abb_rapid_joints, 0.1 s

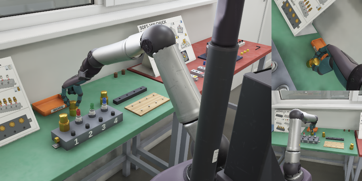R joints -20 36 -9 78 39 40 -58, 638 220 56, 0 0 -100, 69 73 0, 22, tips 15 27 124, 24 64 125, 6 64 125, -10 40 65, -21 39 59. Torso joints 469. Base. Camera -397 541 644, 77 -47 -44, -51 -86 2
MoveAbsJ [-19.6,36.2,-8.7,78.1,39.5,40.1,-57.5], vmax, fine, tool0;
g_MoveTo 22.1;
Set_thumb [15.2,26.7,124.0];
Set_index [23.6,63.9,125.1];
Set_middle [5.9,63.7,125.5];
Set_ring [-9.9,40.0,64.9];
Set_little [-21.4,38.9,58.9];
Set_torso [468.6];
Set_base [0.0,0.0,0.0];

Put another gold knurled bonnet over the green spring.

MoveAbsJ [-19.6,36.0,-8.8,77.8,39.3,40.4,-57.2], vmax, fine, tool0;
g_MoveTo 6.5;
Set_thumb [16.2,39.6,120.6];
Set_index [23.1,59.8,123.7];
Set_middle [5.6,57.9,123.0];
Set_ring [-9.9,40.0,61.9];
Set_little [-20.4,39.9,55.9];
Set_base [0.0,-0.2,0.0];
